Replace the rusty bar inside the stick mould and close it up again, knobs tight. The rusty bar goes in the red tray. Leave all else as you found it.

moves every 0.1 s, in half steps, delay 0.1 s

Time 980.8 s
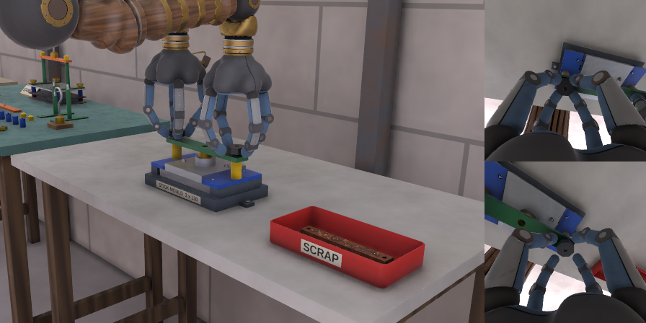C516 R495571526500600500557500418050t500465678i535498679m502535679r465502678e426506447 L461571561500600500598500520029t500525679i525502678m500477678r477499677e358489575

R498500499500418500500t500503500i496501500m499496500r503499500
R498500499500452500500t500508500i491501500m499490500r509499500 Lt499476486i467508478m510531479r527493482
R498500499500484500500t500511500i488501500m500488500r512499500
Rt500511501i487500500m500487500r512500500
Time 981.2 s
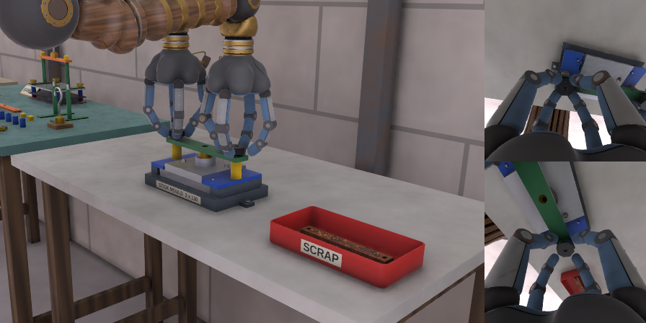C516 R495571526500600500592500462043t500469678i532500679m500532679r468500679e426506447 L461571561500600500598500520028t500525679i525503678m501477678r477498677e358489575

R498500499500516500500t500511501i488500500m500488500r512500500 Lt499476486i467507479r527494483
R498500499500552500500t500505496i490500494m500490494r509500495
R498504499500582500500t500514489i477501484m499477484r522499485
R498506499500596500500t500523483i465503475m496466475r532496476 Li467506478m509531479r527495483
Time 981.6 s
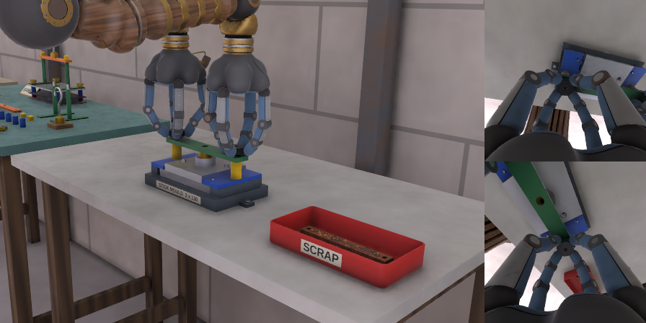C516 R495570526500600500585500448031t500475682i526498682m503526682r475502681e426506447 L461571561500600500598500520028t500525679i525503678m501477678r477499677e358489575

R498500499500598500500i466508477m492466477r532492478
R497498498500598500500i469513480m488468479r531487480
R497496498500596500500t500521487i469516480m485469480r531484480 Lr527496483
R497496498500598500500i469518480m483468479r531481480
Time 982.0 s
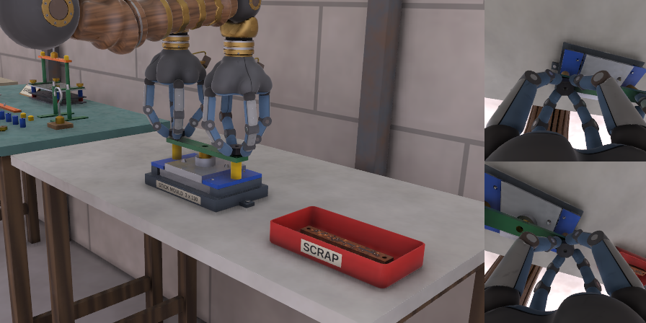C516 R495571526500600500529500404028t500476678i523491678m510523678r477510677e426506448 L461571561500600500598500520028t500525679i525503678m501477678r477499677e358489575

R497496498500586500500i470520480m482468479r531479479
R497496498500550500500t501521487i471523480m480469479r531476479 Li467505478r527497483
Ri471521480m479469479r532481478
Rt501521487i470522480m479469479r531481478
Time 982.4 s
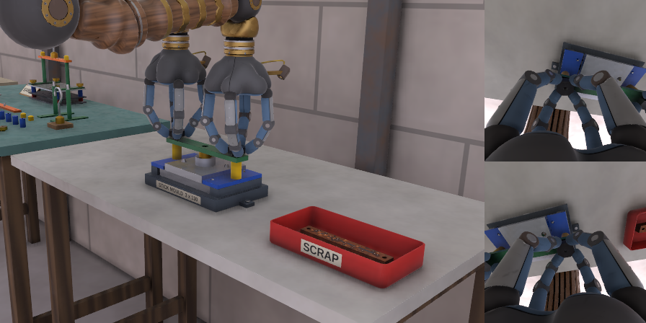C516 R495571526500600500474500403027t500476677i523492678m509523677r477505678e426506448 L461571561500600500598500520028t500525679i525503678m501477678r477499677e358489575

hold
Rt501514492i479513488m488478487r522488487 Lt500484491i477503487m503521488r518498490
R498496499t500504499i495502498m498495498r506497498 L499496502t500496498i494501498m501505498r504500498
Rt500500499i500498500m502501500r500501500 L499494502t500501500i501500500m500499500r499500500
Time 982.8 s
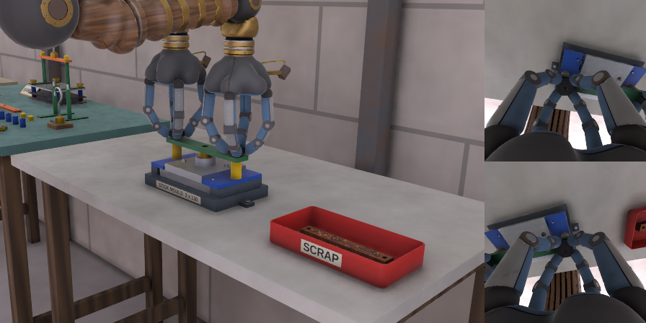C516 R495571526500600500474500403028t500475678i524496678m507523678r476504678e426506448 L461571561500600500598500520029t500525679i525502678m501477678r477499677e358489575

R498496499t500499500i501498500m501501500r499501500 Lt500501500m501499500r499500500
Rt500499499i501499499m501502499r498500499 Lt500502499i502501499m501499499r499500499
Rt500499499i501500499m500502499 Lt500502499i502501499m501499499r499500499
R498494499t500494500i507502500m498508500r492498500 L498494499t500506500i507500500m500493499r494500499
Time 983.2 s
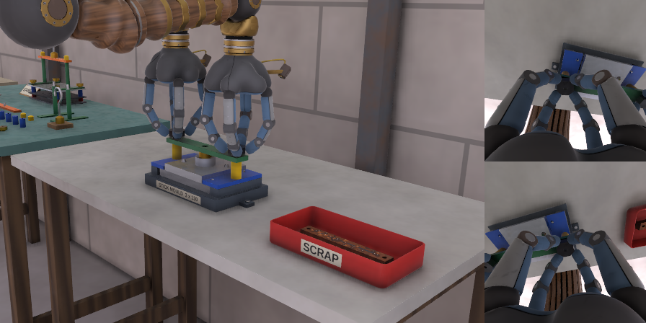C516 R495571526500600500472500404033t500473678i526493679m509525678r474505678e426506448 L461570561500600501598500519034t500527679i527502679m501474679r473499678e358488575

R498476499t500489500i510505500m495510501r490497500 L498476499t500509501i509498501m500488500r488500501
R500458497t500492501i509505501m494509501r491496501 L497458500m499491500r491501501
R504446495t500497501i505504501m495505501 L494446505m499495501
R514444488m496502501r498498501 L487444515i502499500e490484530
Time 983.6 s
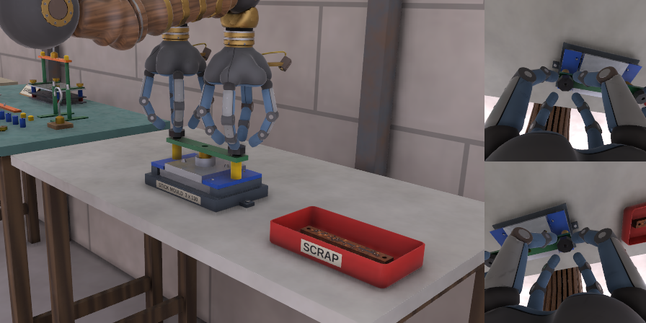C516 R495565526500600500472500404052t500463678i535498678m504534678r466502678e426506448 L461565562500600501598500519052t500536679i535501679m501464678r464499678e358488576

R537452473e524496500 L473454537e478472554
R558466458 L459468557r500500501e463472555
R572482449 L450482572e453468557
R572492449 L447494576e450468555
